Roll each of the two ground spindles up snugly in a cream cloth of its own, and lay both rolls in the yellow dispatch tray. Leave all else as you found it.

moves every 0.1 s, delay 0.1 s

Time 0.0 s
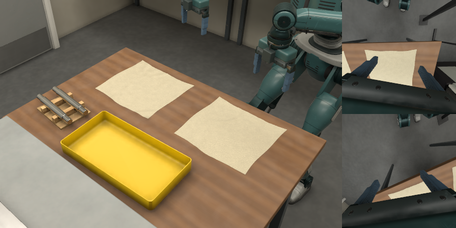C540 R525672585500600500559500419110e540629658 L579669493499600500559500419110e654617480

hold
B503499501
B509496504
B519492508
B528488512
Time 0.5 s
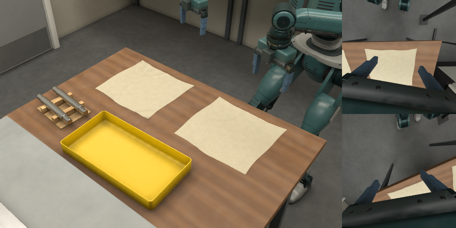C540 R523672584500600500560500420110e538629657 L578669492499600500560500420110e653617480

B537484515
B544481519
B551479522
B556477523
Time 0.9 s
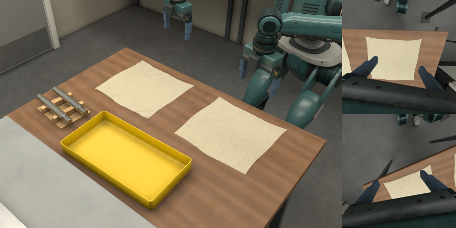C540 R506672573500600500564500423110e519629648 L565669484499600499564500423110e642617476

B559475524
B562475526
B563475527
B562475526
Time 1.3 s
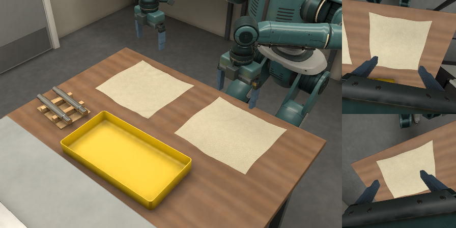C540 R481672554500600500570500428110e489629631 L547669470499600499569500428110e625617468

B559475525
B555477524
B550479522
B544482519
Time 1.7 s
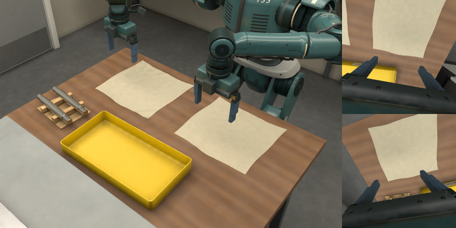C540 R458673534500600500575500434110e460629611 L531669455499600500575500433110e608617459

B537484515
B529488512
B520491508
B510496504
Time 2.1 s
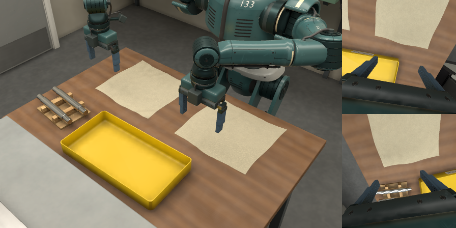C540 R445673521500600500578500437110e442629597 L521669445499600500577500437110e597617452

hold
hold
hold
hold
